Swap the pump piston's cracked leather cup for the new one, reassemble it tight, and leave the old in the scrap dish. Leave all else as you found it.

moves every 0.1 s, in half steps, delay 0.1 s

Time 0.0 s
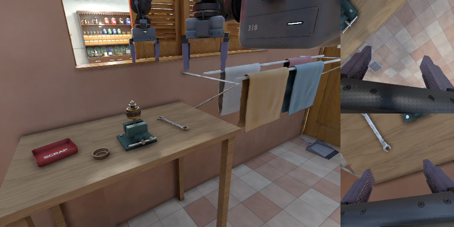C521 R474519458500600499406500466094e512431520 L525520384500600502594501465094e557425320

hold
B500505498
B501517494
B502533488
B502545483
B503551481
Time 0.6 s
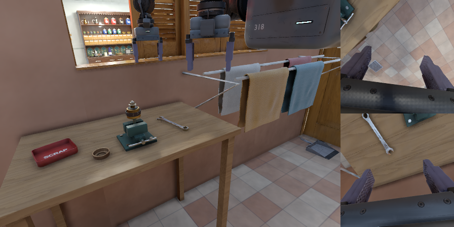C521 R481519451500600499405499469094e521431511 L529520375500600501593501462094e560425311

B503550482
B502542485
B501529489
B500513495
hold
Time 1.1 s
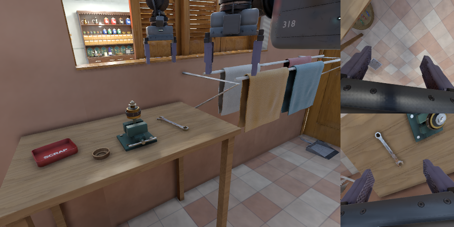C521 R492519439500600499403500474094e534431497 L537520360500600501591500458094e564425295

hold
hold
hold
hold
hold
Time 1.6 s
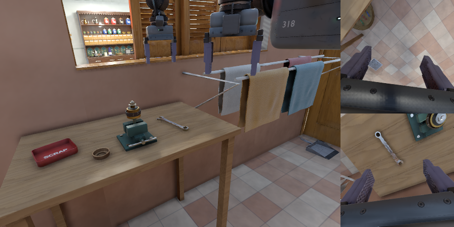C521 R491519440500600499404500474094e534431498 L536520361500600502591501458094e564425295

R493504517501512502500e507492498 L488508490490492493500
R486512533505528506500e515482498 L472516481483480487500
R482524547506556508500e515482498 L448524491496472491500
R484536549504582509500e508504507 L432530505517466499500
R487546544502592509500e499528516 L424530519535466508500
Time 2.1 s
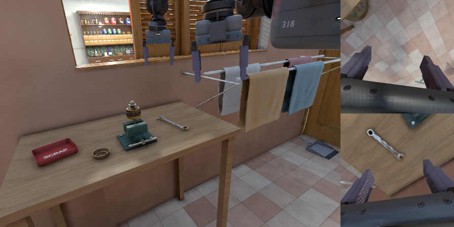C521 R488524449495600504401495514094e537429498 L526525360507600502597494476094e559430299

R491550537502592509500 L422526533548470514500
R495554530500592508500 L419522543554472516500
R499558525497594510460 L417520549556474514500
R502560523497594510460 L418518553554476514500
R503560520497594510460 L417516557553476511500
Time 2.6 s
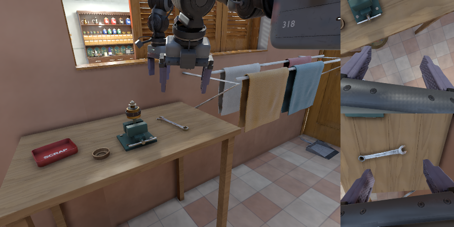C521 R487540457493599508450489586094e534441503 L504532372489588547599510504094e558453282

R503564518495594511500 L416514561550478508500
R504566516495592511460 L416514561544482507500
R506568514495592511500e490540505 L416514565539484503500
R507568512493592510500e488530499 L416516565532484499500
R507564510493586508500e493540504 L420516562524486497500
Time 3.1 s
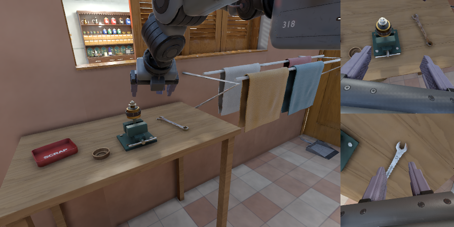C521 R488558462492599510537493593043e532453505 L481536388477564573597507525094e553475288

R508560507493578508500e499552510 L429512558518490495500
R507548504496562507500 L445510546512492495500
R503534503496542505500 L461508534505494497500
R502518501497522503500 L478504519502496499500
hold
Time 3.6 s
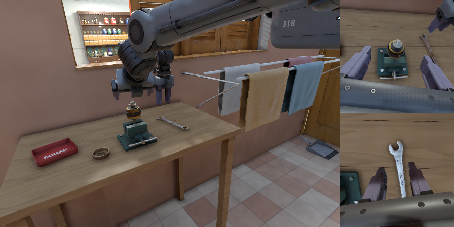C521 R490570463492599510577500564043e532463507 L467539399474558578595500532094e548482304

hold
hold
R507522492e473478478 L501512511
R516544482e453470461 L501522517
R522558475 L502518513
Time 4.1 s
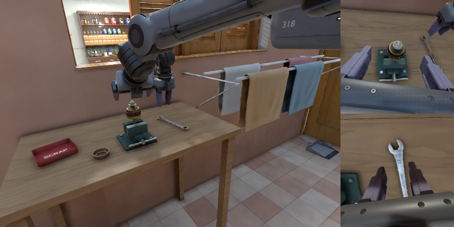C521 R491575461491599511577500564043e527459503 L467542401474557578595500532094e548483306

R521564471500498500500
R520564475
R516556482
R509542492e470508468
R502530499e472498467
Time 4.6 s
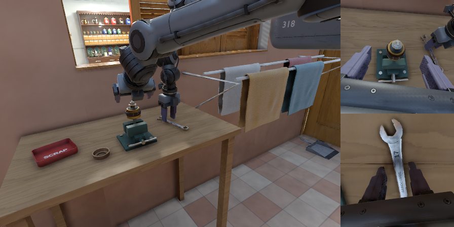C521 R496590455491599511577500564043e513461491 L467543401474557578595500532094e548484306

R500516500e485496481
Re495498494
R500500500500500500465
hold
R500502500
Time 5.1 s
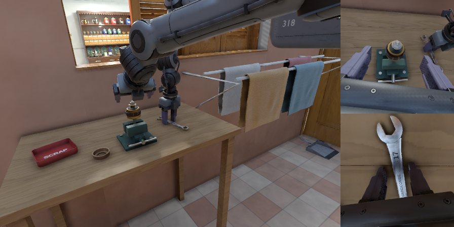C521 R496592455491599511577500564043e511460488 L467543402474557578595500532094e548484306

hold
hold
hold
hold
hold
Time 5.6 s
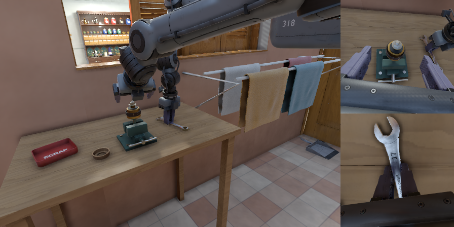C521 R495592455491599510577500564018e511460488 L467543402474557578595500532094e548484306

R502502501500500500500
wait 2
R502476501500498500500
R502448501500496500500
R498422499500494500500
R494404498500490500500e556470550
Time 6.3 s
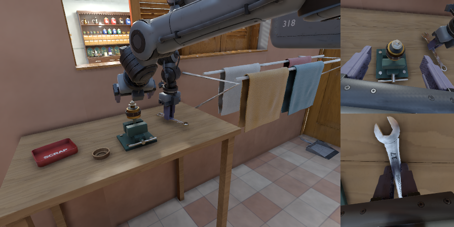C521 R496582455491599510575500566018e517456494 L467543402474557578595500532094e548484306

R495398496500484500500e556474543
R495402494501480498500e551480538
R492408493502468499500e539476524
R487418488502450501500e530464511
R482436484500438500500
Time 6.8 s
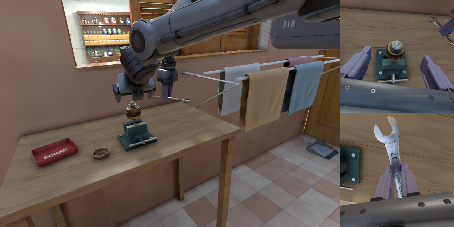C521 R493556453488599507553500585018e530448503 L467543402474557578595500532094e548484306

R482460482500434500500
R484480483500432500500
R485492481500432500500
R483498480498434499500
R482500482498434499500
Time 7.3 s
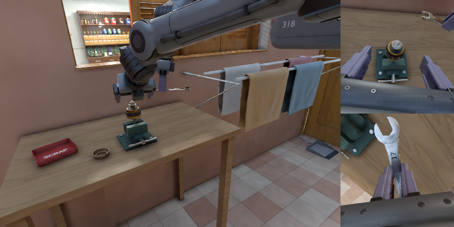C521 R489550448487599499491500600018e532444503 L467543401474557578595500532094e548484306

R484498483500432500500
R485498481499432502500
R481502474500438500500e479486479
R470504460500448500500e460478459
R468504453500462500500e454480451
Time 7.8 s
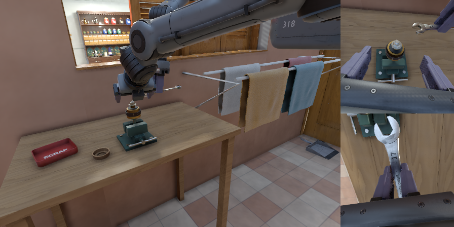C521 R483551441490599491437500577018e526441497 L468543402474557578595500532094e548484306

R472504454500482500500e458488457
R480504467e472494469 L500500500
R492502485e489500488
hold
hold
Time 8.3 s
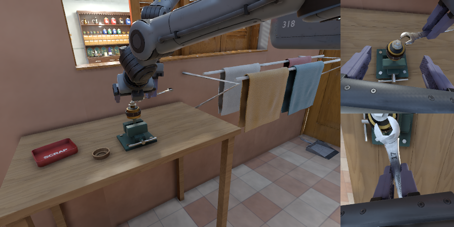C521 R479552434490599491431500572018e520439490 L467543401474557578595500532094e548484306

hold
R494500498500498500500
R491500495
R490500491500498500500
R489500486
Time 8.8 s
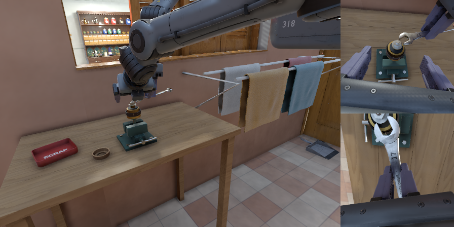C521 R478552433491599490430500571018e519439489 L467543401474557578595500532094e548484306

R490502485
R492502485
R492500485
R491500487
R493500490
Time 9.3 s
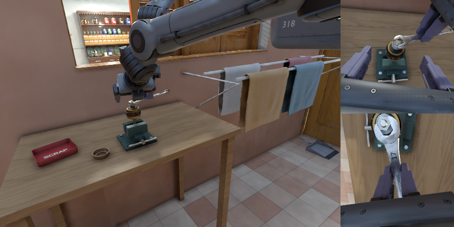C521 R475553429491599490430500571018e515438484 L467543402474557578595500532094e548484306

hold
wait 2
R500498500
hold
R499498502
hold
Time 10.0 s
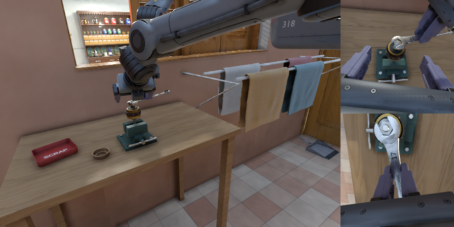C521 R475553428491599490430500571018e515438484 L467543401474557578595500532094e548484306

hold
R494498505500488500500
R489498509500478500500
R485498510500474500500
R485498510500472500500
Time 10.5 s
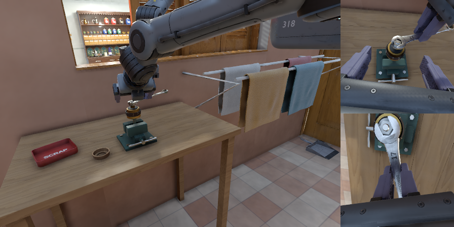C521 R474553430492599489422500563018e516438484 L467543401474557578595500532094e548484306

R485498510499472502500
R483498508499472502500
R483498508500472500500
R483498508500474500500
R484498506500474500500
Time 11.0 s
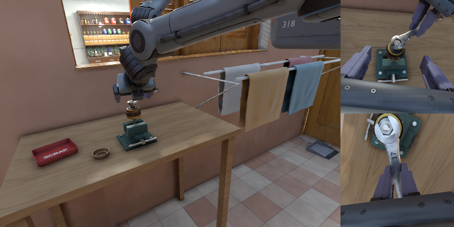C521 R469552432495599487408501540018e515437482 L467543401474557578595500532094e548484306

R484498506499474502500
R484498504499474502500
R484500504500474500500
R491500502500484500500
hold
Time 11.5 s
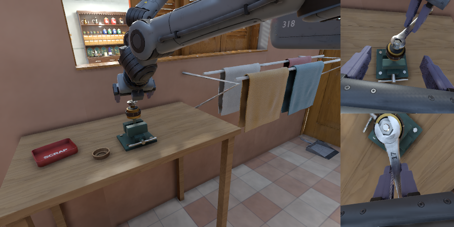C521 R465552433498599486401501517018e513436479 L467543401474557578595500532094e548484306

hold
hold
R500500500500498500500
R500500508 L506500487496502499460
R498500520 L517500463492502500460
R498498537 L528500433485504500460
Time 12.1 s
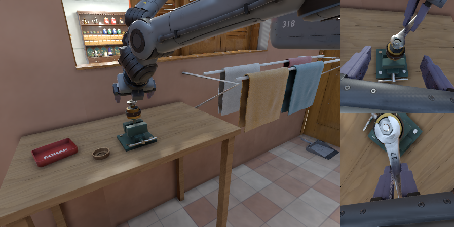C521 R465553433498599485401500516018e514436480 L468543399475559577595500531094e548482303

R497496547 L540500412479506500460
R507486546502506501500 L547500397475506499460
R528470541500516500500 L549500389473506499500
R552456528500526500500 L549500389473508499500
R574448505501534498500 L548500391474508497500
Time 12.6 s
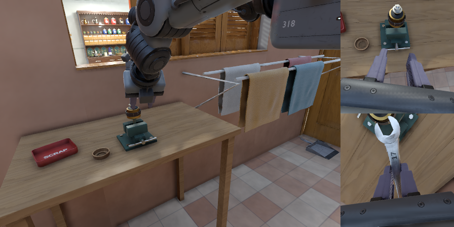C521 R468548445496599486403500524018e524434491 L480542373478574563596507526035e556470283

R586442485501536498500 L549500389472508496500
R587440479502538499500 L547500387472510496500
R575448484502534499500 L549500389474510495500
R555462489500526500500 L549498389474508495500
R533476493500516500500 L547496389474508495500
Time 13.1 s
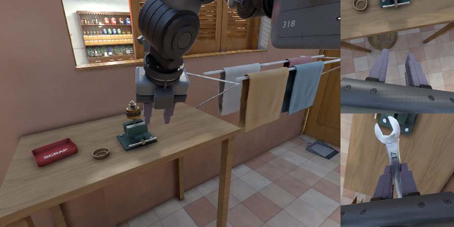C521 R490533442492599489416500554018e540430501 L493542342485588545598509516035e566457270

L547498389474510495500
R502498501 L547498389474510495500
L547496389474510495500e537454480
L549496389474510495500
L549496389475510493500
